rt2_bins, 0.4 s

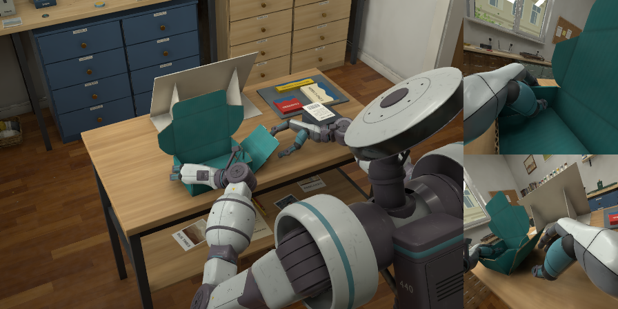R 820 -158 906, 0 88 -47, 95 15 27, 50, tips 21 23 154, 30 93 155, 6 93 155. L 859 195 893, 80 12 -59, -10 -94 -33, 2, tips 27 -52 151, 30 -78 154, 6 -70 154. Base. Camera -510 655 2101, 71 -34 -62, -45 -89 -2

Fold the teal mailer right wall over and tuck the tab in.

0 130 146 144 117 90 153 149 128 128 128 128 128 128 128 128 128 128 128 128 128 128 128 255 128 128 128 128 128 128 128 128 128 128 128 128
